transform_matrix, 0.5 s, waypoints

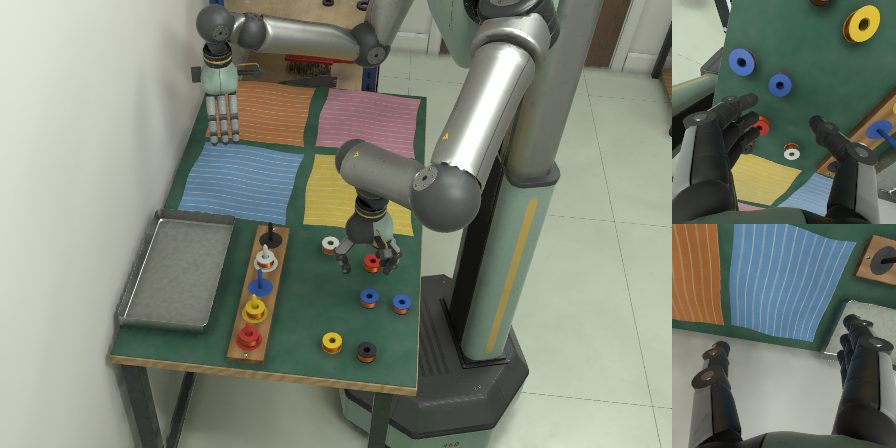R 543 -134 197, 0 0 -100, 0 100 0, 126, tips 0 -75 145, 23 74 147, 0 74 147, -23 74 147. L 289 252 102, 0 0 -100, 99 11 -1, 58, tips 0 39 145, 23 -37 147, 0 -37 147, -23 -37 147. Base. Camera 574 1286 1294, -15 -69 -71, -99 17 4
right matrix: -1.000 0.000 -0.003 0.543 0.000 1.000 -0.001 -0.134 0.003 -0.001 -1.000 0.197; gripper: 0.126; thumb: 0.000 -0.075 0.145; index: 0.023 0.074 0.147; middle: 0.000 0.074 0.147; ring: -0.023 0.074 0.147
left matrix: -0.105 0.994 -0.005 0.289 0.994 0.105 -0.004 0.252 -0.003 -0.005 -1.000 0.102; gripper: 0.058; thumb: 0.000 0.039 0.145; index: 0.023 -0.037 0.147; middle: 0.000 -0.037 0.147; ring: -0.023 -0.037 0.147
base: 0.000 0.000 0.000

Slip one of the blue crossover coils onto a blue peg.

right matrix: -1.000 0.000 -0.001 0.543 0.000 1.000 -0.001 -0.134 0.001 -0.001 -1.000 0.198
left matrix: -0.252 0.968 -0.005 0.218 0.968 0.252 -0.005 0.291 -0.003 -0.006 -1.000 0.070; ring: -0.023 -0.037 0.146
